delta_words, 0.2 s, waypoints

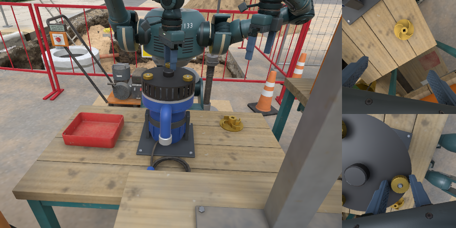R 4 264 747, -1 100 -1, -41 0 91, 38. L 302 209 733, -1 100 0, 75 1 66, 110. Base. Camera 1260, 1 53 85, 100 -3 0

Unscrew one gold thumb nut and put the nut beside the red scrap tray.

R right 1 down 1 away 1 ccw 7 close 37 L right 0 B500500500
